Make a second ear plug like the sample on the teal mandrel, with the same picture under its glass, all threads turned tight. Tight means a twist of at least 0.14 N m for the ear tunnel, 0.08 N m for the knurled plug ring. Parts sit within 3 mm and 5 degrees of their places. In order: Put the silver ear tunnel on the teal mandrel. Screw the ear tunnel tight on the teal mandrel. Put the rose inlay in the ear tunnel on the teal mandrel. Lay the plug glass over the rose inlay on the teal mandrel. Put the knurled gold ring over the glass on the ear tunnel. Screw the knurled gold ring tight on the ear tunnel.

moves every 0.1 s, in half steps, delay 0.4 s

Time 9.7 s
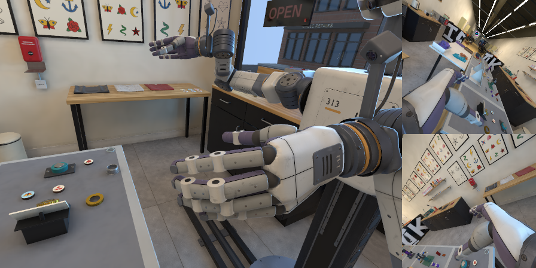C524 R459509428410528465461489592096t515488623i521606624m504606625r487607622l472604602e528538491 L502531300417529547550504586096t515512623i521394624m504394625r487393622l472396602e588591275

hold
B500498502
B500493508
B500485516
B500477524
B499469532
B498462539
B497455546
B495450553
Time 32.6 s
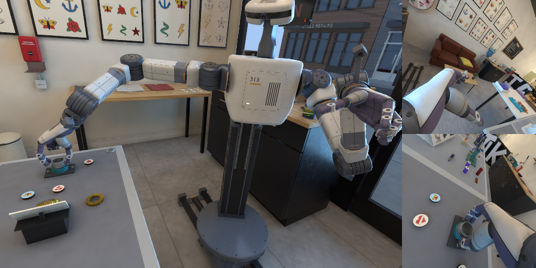C524 R380601395500600501410500456046t515516624i524577625m506577625r490540566l479540559e423530485 L576531346418528450449504586096t515512623i521394624m504394625r487393622l472396602e640591408

R496500499500436500500
R498500499500434500500
R501500498500432500500
R503500499498432499500
R503500499500422500500
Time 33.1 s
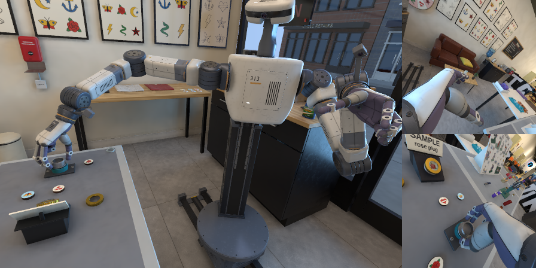C524 R380602395500600500457500410046t515516624i524577625m506577625r490540566l479540559e423529487 L576531346418528450449504586096t515512623i521394624m504394625r487393622l472396602e641591409

R501500498500408500500
R501500498498406499500
R501500498498412499500
R500502500499418502500
R502500501499436502500
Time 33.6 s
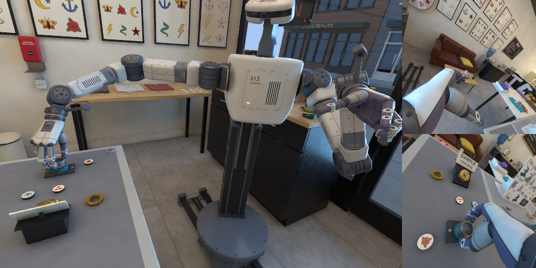C524 R380602395500600501519501402046t515516624i524577625m506577625r490540566l479540559e422533476 L576531346418529450449504586096t515512623i521394624m504394625r487393622l472396602e641591409

R502500501502466501500
hold
hold
hold
Rt500505500i500495500m500495500
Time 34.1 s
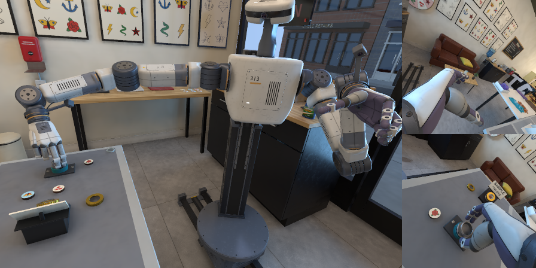C524 R380601394500600499576499435046t515516624i524577625m506577625r490540566l479540559e424538452 L576531346418529450449504586096t515512623i521394624m504394625r487393622l472396602e641591409

hold
R501500498500502500500t499505500i500495500m500495500
Rt499504500i500495500m500495500
R500500500t500499500i500495500m500495500
R500500500500506500500i500495500m500495500
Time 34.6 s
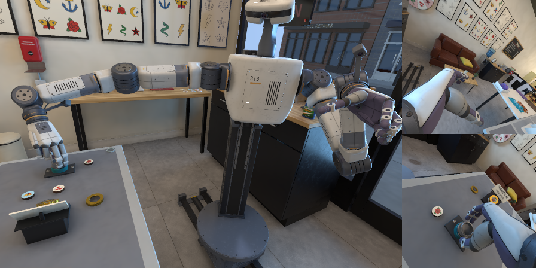C524 R380602395500600500577500437041t516519625i524575625m506574625r490540566l479540559e424538451 L576531346418529450449504586096t515512623i521394624m504394625r487393622l472396602e641591409

R500502500500532500500t500503500i499499500m500499500
R497502501500560500500t500511498i499498499m500499499r500500499
R499500504500580500500t501517496i499496498m500496498r500500497l500500497
R499500502500596500500t503518496i499493498m500493497e497480623
R500500500498600499500t503515497i499492498r500500497
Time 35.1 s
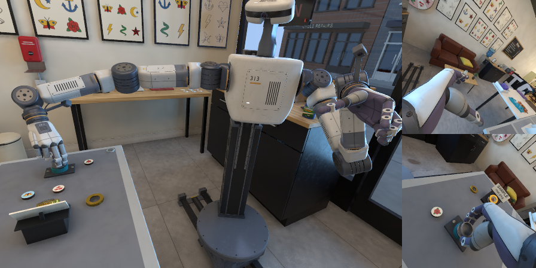C524 R380602394500600500574500433034t515519625i524568626m506568626r490540566l479540559e423537456 L576531346418529450449504586096t515512623i521394624m504394625r487393622l472396602e641591409

R500498500497592501500i499491498m499492497r500500497l501500498
R502498501497576501500l501501498
R501498498500570500500t503515497m500492498r500500497l500501498
R501498498500566500500
R503498499500566500500r500501497l500500498
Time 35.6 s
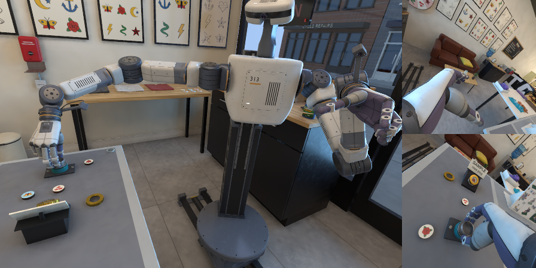C524 R380602395500600501508501400031t514523624i524569625m506569625r490540562l479540556e422532482 L576531346418529450449504586096t515512623i521394624m504394625r487393622l472396602e640591408

R503498499498564499500
R503498499500566500500l500501498e500494496
R503498499500572500500r499501498
R501498498500580500500
R501498498500588500500
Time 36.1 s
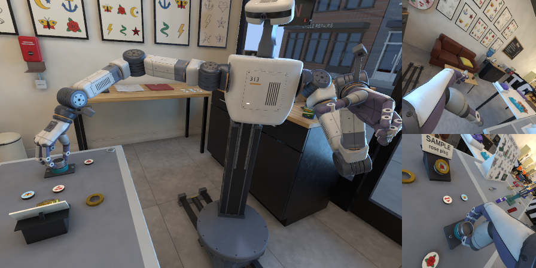C524 R380602395500600500450501414031t514523624i524569625m506569625r490541558l479541553e423526487 L576531346418529450449504586096t515512623i521394624m504394625r487393622l472396602e640591408

R501498498500600500500r500502499l500500499
R501498498500612500500
R500498500502616501500
R500498500502616501500
R501498498503618499500t505516496
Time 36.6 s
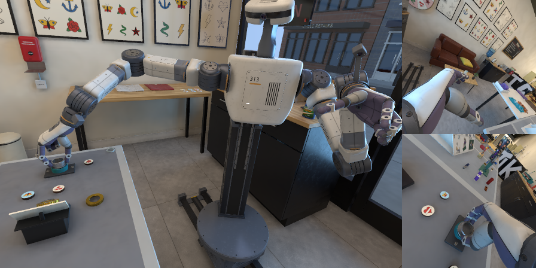C524 R380602395501600500406500465031t514523624i524569625m506569625r490542556l478542551e422529480 L576531346418529450449504586096t515512623i521394624m504394625r487393622l472396602e640591408

R501498498501618498500e516540395
R503498499501618498500
R503498499503612499500
R503498499503602499500
R503500499501594498500
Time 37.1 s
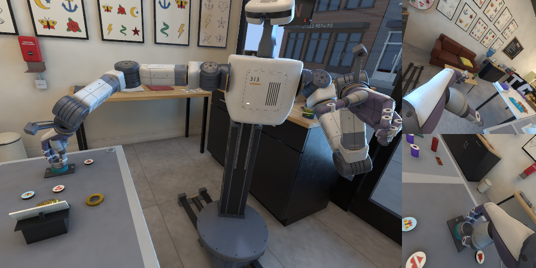C524 R380602395500600499421500561031t514522624i524568625m506568625r490543555l478542551e423540456 L576531346418529450449504586096t515512623i521394624m504394625r487393622l472396602e640591408

R503498499501566498500e535498423
R503498499501530498500
hold
hold
R500498500t503510498i499495499m500495498
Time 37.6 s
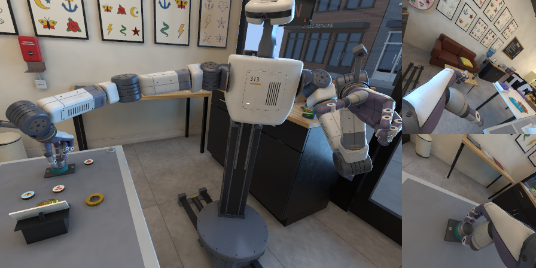C524 R380602395500600500499500600031t514523624i524568625m506568625r490543555l478542551e431545433 L576531346418529450449504586096t515512623i521394624m504394625r487393622l472396602e640591408

Rt501502500i500499500m500499500
Rt500499500i500502500m500501500
R500498500500492500500t500497500i500503500m500503500
R500500500500464500500t500494500i500506500m500508500r500499501l500500501
R500500500500434500500t500494500i500506500m500508500r500498504l500499504
R499500502501414498500t500497500l501497504
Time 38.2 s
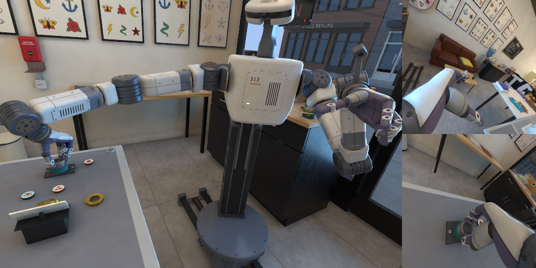C524 R380602395500600500505500600033t515521624i524570625m506570626r490543555l478542551e432544431 L576531346418528450449504586096t515512623i521394624m504394625r487393622l472396602e640591408

R499500502501398498500m500501500r500498506l501499504
R500500500498390499500r500499504l500500503
R503498499498386499500r500500504l500500503
R503498499500384500500r500500502
R503500499500386500500r500500502l501500502
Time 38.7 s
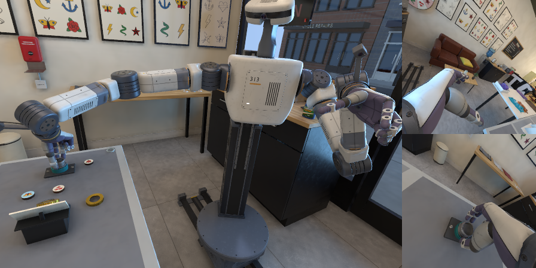C524 R379602395500600500449500586047t515516624i524577625m506578626r490541560l478539555e425542448 L576531346418528450449504586096t515512623i521394624m504394625r487393622l472396602e640591408

R503500499500386500500r500500502
R501500498499386497500e504462587
R501500498498390499500l500499501
R500500500498404499500
R500502500498414499500
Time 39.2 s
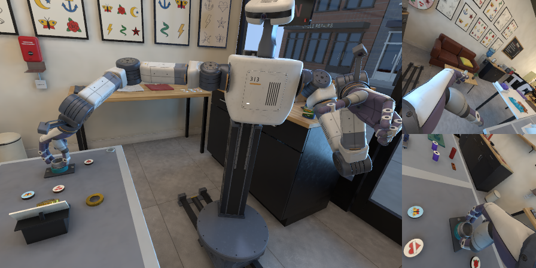C524 R380602395500600500400500502046t515516624i524577625m506578626r490541565l479540559e422532474 L576531346418528450449504586096t515512623i521394624m504394625r487393622l472396602e640591408

R498500499498424499500
R499500497498432499500
R496498499500436500500
R498498499500438500500
R498500499500436500500
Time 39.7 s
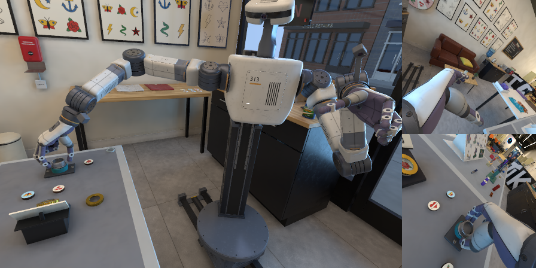C524 R380602395500600500432500427046t515516624i524577625m506578626r490541566l478539560e423526486 L576531346418528450449504586096t515512623i521394624m504394625r487393622l472396602e640591408

R501500498498434499500
R501500498498432499500
R503500499500422500500
R501500498500408500500
R501500496500404500500
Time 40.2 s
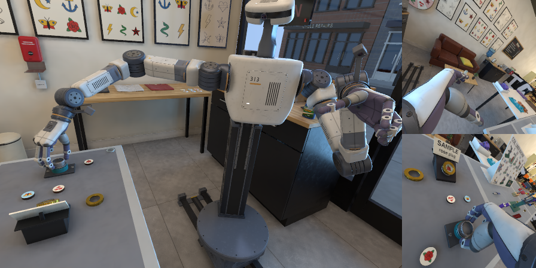C524 R380602395500600500482500402046t515516624i524577625m506578626r490541566l478539560e423529485 L576531346418529450449504586096t515512623i521394624m504394625r487393622l472396602e640591408

R501500498499410502500
R501500498499418502500
R502500501500432500500
R502502501503462499500
R501502503503488499500
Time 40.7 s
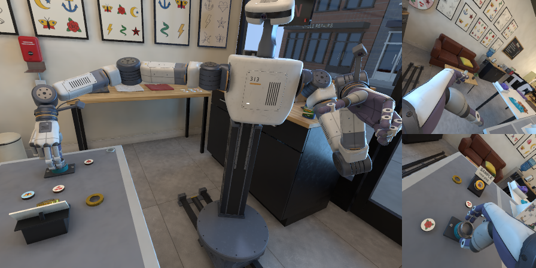C524 R380602394500600500554500416046t515516624i524577625m506578626r490541566l478539560e422536466 L576531346418529450449504586096t515512623i521394624m504394625r487393622l472396602e640591408

hold
hold
Rt500504500i499496500m500496500
Rt500505500i499495500m500494500
Rt500505500i500495500m500494500
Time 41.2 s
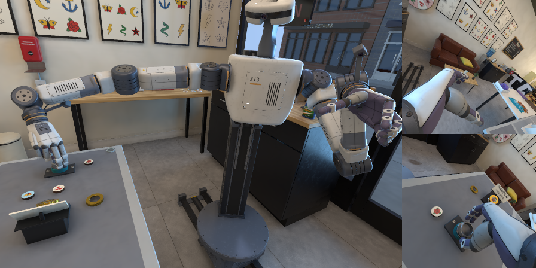C524 R380602395500600500577499437046t515516624i524577625m506578626r490541566l478539560e424540451 L576531346418529450449504586096t515512623i521394624m504394625r487393622l472396602e640591408

R500500500500502500500t500504500i500495500m500494500
Rt500499500i500495500m500494500
R500500500500506500500i500495500m500494500
R498500499500532500500t500501500i500499500m500498499
R497500501500560500500t501509499i500499500m500498499l501500499
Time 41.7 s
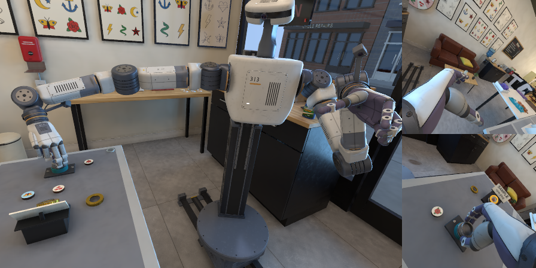C524 R380602395500600500577500436036t515520624i524571625m506571626r490541566l478539560e424540451 L576531346418529450449504586096t515512623i521394624m504394625r487393622l472396602e640591408

R499500504500580500500t502515498i499496499m500496498r500500497l501500497
R499500502500592500500t502518496i499493498m500493497
R501500503500598500500t502515497i499492498r500500497l501500497
R502500501499588502500t502516497i499490498m499490497r500500497l501501497
R502500501499576502500t503516497
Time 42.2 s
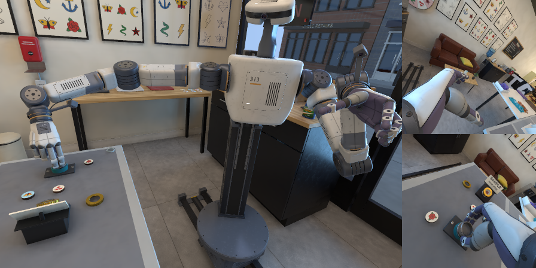C524 R380602394500600500550500413032t514522624i524569626m506568626r490541565l479539558e422535467 L576531346418529450449504586096t515512623i521394624m504394625r487393622l472396602e640591408

R500498500497568501500r500500497l500500498
R500500500498566499500l500500498
R502500501500562500500r500501497l500500498
R502500501500560500500
R502500501500558500500
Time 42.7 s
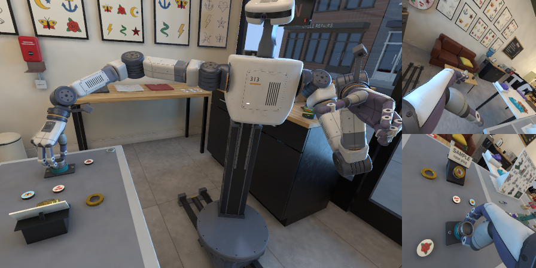C524 R380602395500600500478500402030t514522624i524568626m506567625r490540560l479539554e423528485 L576531346418529450449504586096t515512623i521394624m504394625r487393622l472396602e640591408

R502500501500564500500t504516496r499501498l500501499
R503500499500574500500e496516488
R503500499500580500500
R503498499500590500500i498490497r500501499l500501499
R503500499502604501500
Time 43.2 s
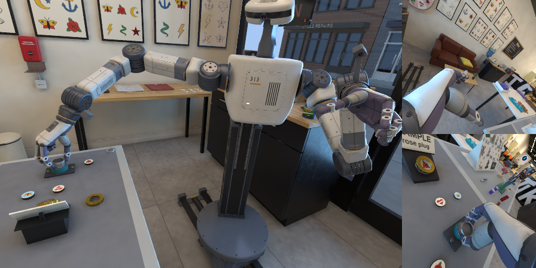C524 R380602395501600500431500427030t514523624i524568626m506568626r490541557l479540552e423522484 L576531346418529450449504586096t515512623i521394624m504394625r487393622l472396602e640591408

R501500498502614501500
R501498498502616501500
R501498498502616501500
R503498499500616500500
R503498499500616500500t503517496i499492498m500493497e519546398
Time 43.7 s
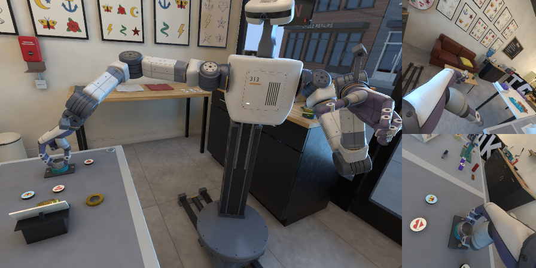C524 R380602395501600499400501503030t515522624i523568625m506567625r490543556l478541551e422531474 L576531346418529450449504586096t515512623i521394624m504394625r487393622l472396602e640591408

R501498496501616498500
R501498496503608499500
R503500499503600499500e538514397
R503500499502584501500e538492405
R503496499500552500500
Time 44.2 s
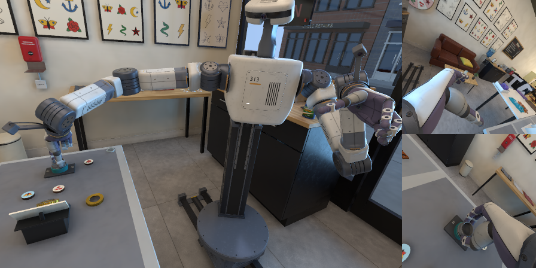C524 R380602395500600499450501586031t513522624i523568625m506567625r490543556l478541551e425544449 L576531346418529450449504586096t515512623i521394624m504394625r487393622l472396602e640591408

R501496498
hold
hold
Rt503515497
Rt501507499i500495499m500496499
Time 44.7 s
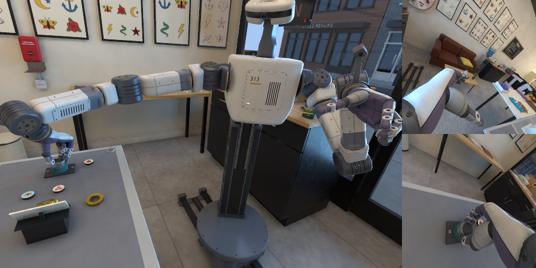C524 R380602395500600500506500600031t514522624i523568626m506568625r490543556l478541551e432545431 L576531346418529450449504586096t515512623i521394624m504394625r487393622l472396602e640591409

R501498498500498500500t500499500i500501500m500501500
Rt500498500i500503500m500502500
R498498499500492500500t500496500i500504500m500504500
R498498499500466500500t500493500i500508500m500509500r500499502l500499501
R500500500500434500500t501496500i500506500r500499503l500498505
R501500503500412500500m501504500r500498507l500499504
R499500502500398500500r500499506l501499506
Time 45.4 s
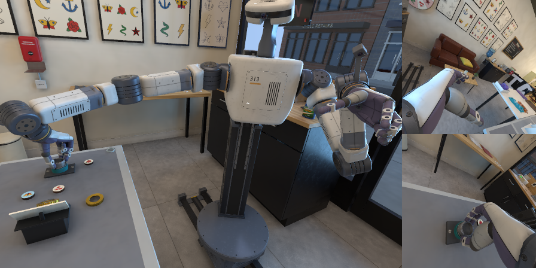C524 R380602395500600500503500600036t514520624i524572626m506571626r490543556l478541551e432545432 L576531346418529450449504586096t515512623i521394624m504394625r487393622l472396602e640591409

R500500500500392500500t500501500
R501500498500386500500r500500502l501500504
R503500499500386500500r500500502l500500502
R502500501500386500500r500500502
R500500500498386499500e497458595
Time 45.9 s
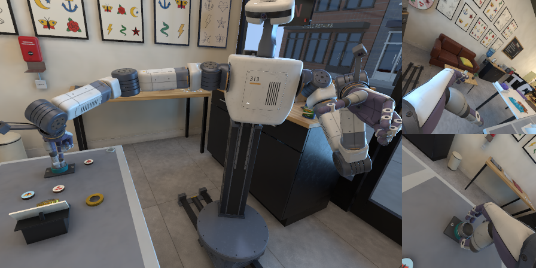C524 R380602395500600500433500574047t515516624i524578626m507578626r490540563l479539558e423540454 L576531346418528450449504586096t515512623i521394624m504394625r487393622l472396602e640591409

R501500498499386497500
R501500498499394497500
R500500500498406499500
R501500498498412499500
R498500499498422499500
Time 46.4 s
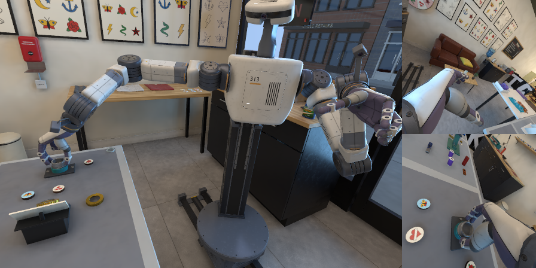C524 R380602395500600500402500481046t515517624i524578626m507578626r490540566l478539560e422530478 L576531346418529450449504586096t515512623i521394624m504394625r487393622l472396602e640592408

R496498499498432499500
R496498499498438499500
R499500497498438499500
R501500498499436502500
R500500500499434502500
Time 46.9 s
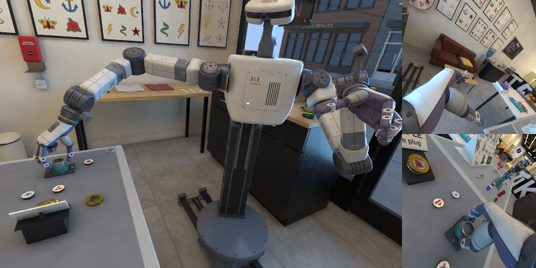C524 R380602395500600501441501419046t515517624i524578626m507578626r490540566l478539560e423525486 L576531346418528450449504586096t515512623i521394624m504394625r487393622l472396602e640591408

R500500500500432500500
R501500498500424500500
R501500498500408500500
R501500498498402499500
R501500498498410499500
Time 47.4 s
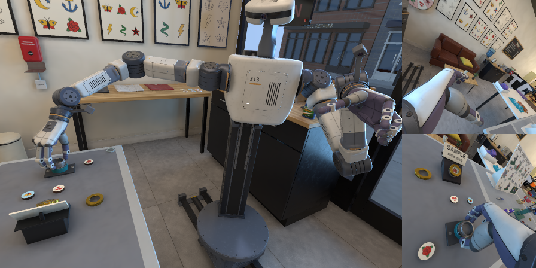C524 R380602395500600500494500400046t515517624i524578626m507578626r490540566l478539560e423530483 L576531346418529450449504586096t515512623i521394624m504394625r487393622l472396602e640591408

R501500498500420500500
R502500501502434501500
R502500501502460501500
hold
hold
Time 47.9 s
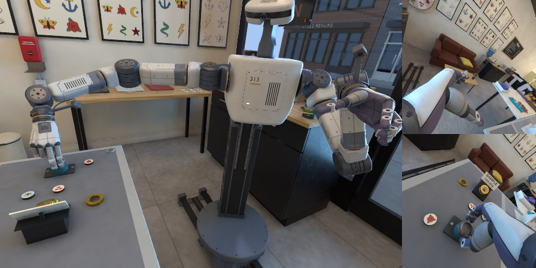C524 R380602395500600499565499424046t515517624i524578626m507578626r490540566l478539560e422537460 L576531346418529450449504586096t515512623i521394624m504394625r487393622l472396602e640591408

hold
hold
R501502498t500505500i500494500m500494500
hold
Ri500494500m500494500
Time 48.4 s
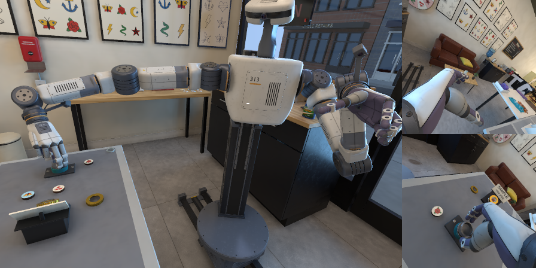C524 R380602395500600500577500437046t515517624i524578626m507578626r490540566l478539560e424540451 L576531346418528450449504586096t515512623i521394624m504394625r487393622l472396602e640591408

R499500502500502500500t500499500i500494500m500494500
R500500500i500494500m500494500
R500500500500508500500i500496500m500499500
R497500501500532500500t501507499i500497499m500497498
R497500501500560500500t501513498i499495498m499495497r500500497l501500497
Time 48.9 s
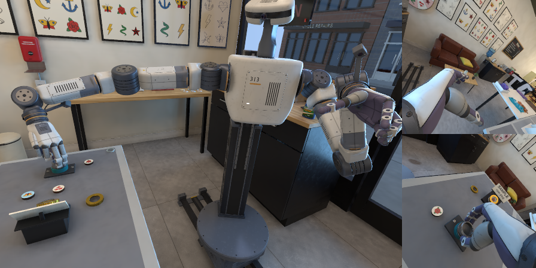C524 R380602395500600500577500436035t515520624i524570626m507570626r490540566l478539560e424540451 L576531346418529450449504586096t515512623i521394624m504394625r487393622l472396602e640591408

R499500502500578500500t501517497i499492497m499493497
R499500502500592500500t501515497r500500497
R499500502500598500500t502515497i498490498m500492498r500500497l501500497
R499498502497590501500
R499498502497578501500r500500497l500501498e507478556
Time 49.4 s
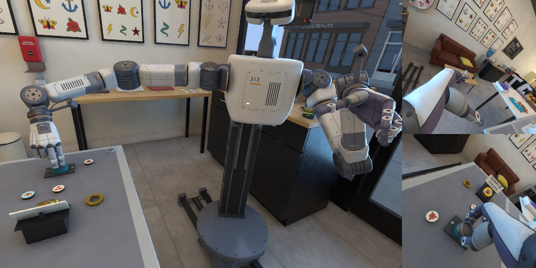C524 R380602394500600501550501413031t514522624i524568625m506568625r490540563l479539557e422536467 L576531346418528450449504586096t515512623i521394624m504394625r487393622l472396602e640591408

R499500502498570499500r500501497l500500498
R500500500500568500500
R502500501500564500500r500501498l500501498
R502500501500562500500
R502500501500560500500
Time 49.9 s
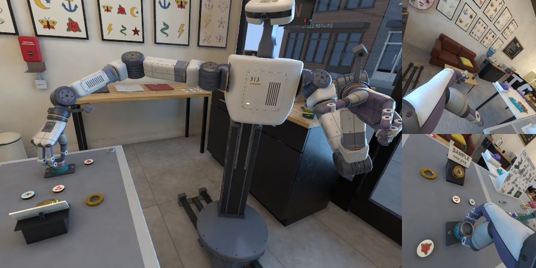C524 R380602395500600500478500403031t514522624i524568626m506567625r490541559l479540554e423529485 L576531346418529450449504586096t515512623i521394624m504394625r487393622l472396602e640591408

R502500501500568500500r499501499l500501499
R502500501500574500500e496518488
R502500501500582500500
R500500500502594501500
R500500500502606501500
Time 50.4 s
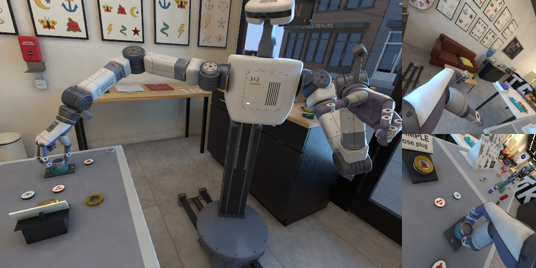C524 R380602395501600500429500429031t514522624i524568626m506568625r490542557l478541552e423524485 L576531346418529450449504586096t515512623i521394624m504394625r487393622l472396602e640591408

R502500501502614501500
R503500499502616501500
R501500498502618501500
R501500498503616499500e513540396
R503500499501616498500
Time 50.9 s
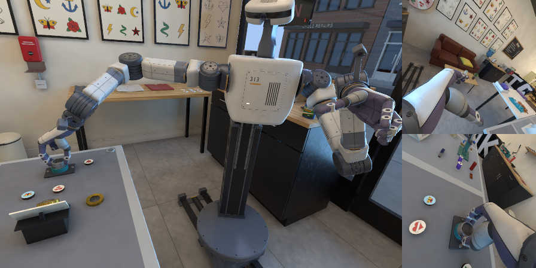C524 R380602395500600499400500506031t514522624i524568626m506567625r490542556l478541551e422532473 L576531346418529450449504586096t515512623i521394624m504394625r487393622l472396602e640591408

R503498499501614498500t504516497r500501499
R503500499503604499500
R503500497503594499500
R503500497500578500500
R503500499500548500500
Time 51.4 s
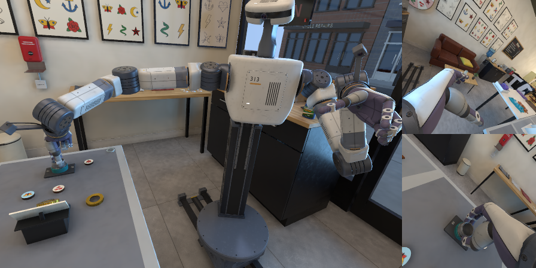C524 R380602395500600499453501588031t513521624i523567626m506567625r490542556l478541551e425542448 L576531346418529450449504586096t515512623i521394624m504394625r487393622l472396602e640591408

hold
hold
Rt504514497i499491497
Rt502507499i499496499m500496499
Rt499500500i500501500m500501500
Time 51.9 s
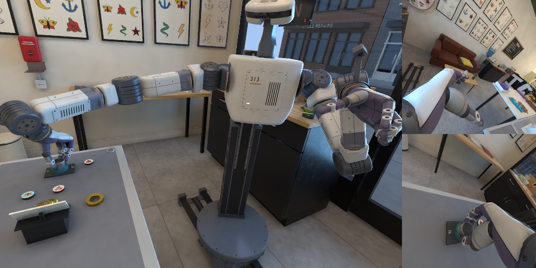C524 R380602395500600500506500600031t514522624i524567626m506567625r490543556l478541551e432545432 L576531346418529450449504586096t515512623i521394624m504394625r487393622l472396602e640591408

R501500498500498500500t500498500i500502500m500502500
R499500497500492500500t500496500i500504500m500504500
R498500499500466500500t500492500i500509500m500509500r500499502l500499501e480490537
R500500500500436500500t501496500i500509499m500509499r500499504l500499503
R501500503500412500500t501499500i500504499r500497505l501497504
R499500502500400500500m500501500r500499506l501499505
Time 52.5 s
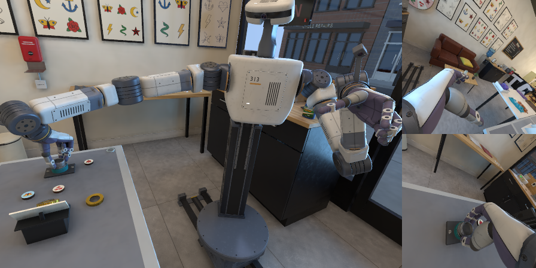C524 R380602395500600500504500600035t514520624i524570626m506570626r490543556l478541551e432545432 L576531346418529450449504586096t515512623i521394624m504394625r487393622l472396602e640591408

R499500502500390500500i500499500m500499500r500500504
R500500500500386500500t500501500r500500504l500500503
R503498499500386500500r500500502
R503498499500386500500r500500502l500500502
R501500498499386497500r500500501
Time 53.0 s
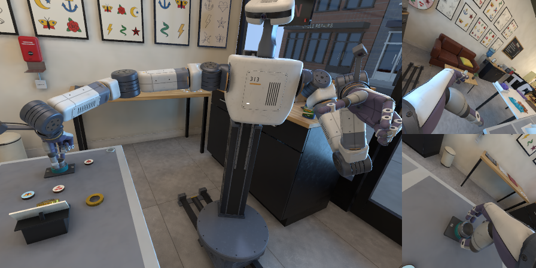C524 R380602395500600500441500581048t515516624i524578625m506579625r490540562l479539556e423540454 L576531346418528450449504586096t515512623i521394624m504394625r487393622l472396602e640591408

R501500498499386497500
R501500498498392499500e508466571
R500500500497404501500
R501500498498414499500
R498500499498424499500
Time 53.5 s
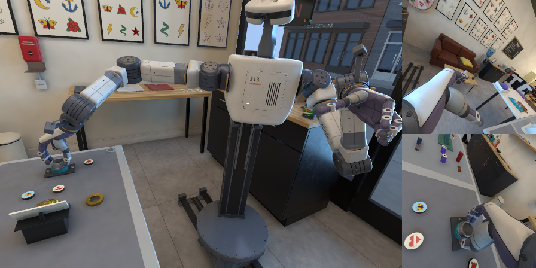C524 R380602395500600500400500491046t515516624i524577625m506578625r490540566l478539559e422530478 L576531346418528450449504586096t515512623i521394624m504394625r487393622l472396602e640591408

R497498497498432499500
R496498499498438499500
R498500499500440500500
R498500499500438500500
R500500500500434500500
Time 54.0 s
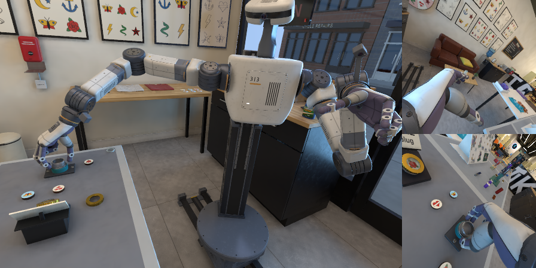C524 R380602395500600500436500423046t515516624i524577625m506578625r490540566l478539559e423525486 L576531346418529450449504586096t515512623i521394624m504394625r487393622l472396602e640591408

R501500498500432500500
R503502499500424500500
R501500498500412500500
R501498498498402499500
R501500496498408499500
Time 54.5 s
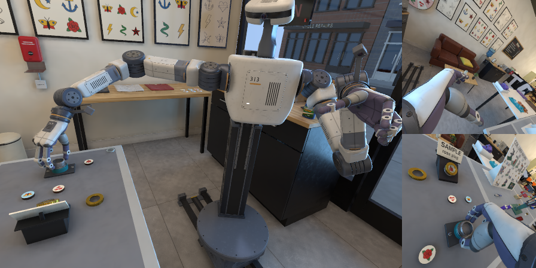C524 R380602395500600501487501401046t515516624i524577625m506578625r490540566l478539559e423530483 L576531346418529450449504586096t515512623i521394624m504394625r487393622l472396602e640591408

R501502498500420500500
R502502501502432501500
R502500501502458501500
R501500503502484501500
hold
